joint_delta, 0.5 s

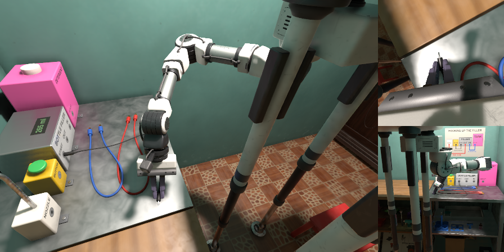R joints -34 89 -107 118 89 -50 -17, 129 443 15, -43 11 -89, 24 97 0, 11. Torso joints 606. Base. Camera -179 468 550, 71 -26 -65, -31 -95 4

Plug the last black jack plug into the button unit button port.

R517564553529505493666489 T497
